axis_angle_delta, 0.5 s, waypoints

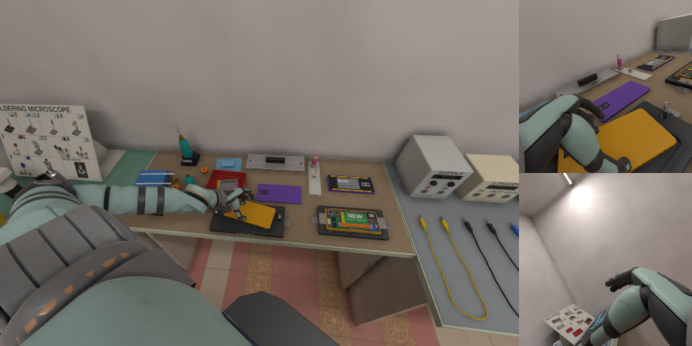R 296 -392 159, 100 5 8, 2 -93 36, 81, tips 13 -10 103, 18 89 104, 3 90 105. L 356 327 46, 16 -51 -85, -96 -30 0, 45, tips 13 0 101, 12 -78 102, 5 -37 62. Base. Head 37 45. Camera 97 50 659, 50 42 -76, 60 -80 -5

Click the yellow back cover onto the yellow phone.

right position: 0.0 0.0 0.0; rotation: 0.77 0.64 0.00 0.1
left position: -0.1 0.0 -2.1; rotation: -0.85 -0.53 0.02 0.5; gripper: 4.4; thumb: 0.0 0.0 0.0; index: 0.0 0.0 0.0; middle: 0.0 0.0 0.0
base: 0.0 0.0 0.0
head: -0.1 0.0
